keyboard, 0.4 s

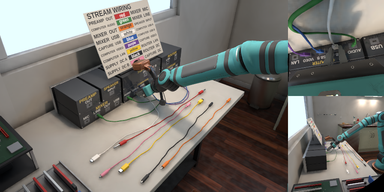R -13 638 983, -58 64 51, -66 0 -75, 17. Camera 677, 0 56 83, 100 0 0

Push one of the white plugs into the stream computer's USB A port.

> a1 w2 i1 q1 x17
